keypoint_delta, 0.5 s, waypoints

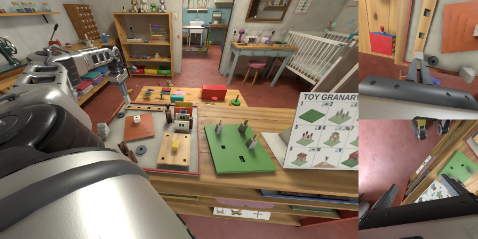R 362 95 -7, 0 100 0, -73 0 69, 110. L -314 359 610, 0 100 1, -9 1 -100, 8. Base. Head 43 43. Camera 480, 0 68 73, 100 0 0

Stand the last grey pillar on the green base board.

R500500500 L590450448501500507500500491 B500500500
